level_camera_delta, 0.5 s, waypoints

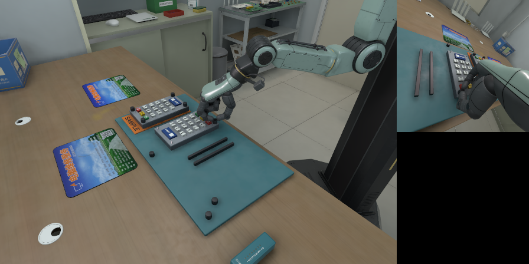R 43 481 669, -2 100 0, -100 -2 3, 0, tips 21 42 129, 25 69 131, 8 53 76, -13 51 68. Base. Camera 522, -2 62 78, 100 2 0

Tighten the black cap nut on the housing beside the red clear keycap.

R502501499500568498499t502507497i501494497m500500500r500500500 B500500500
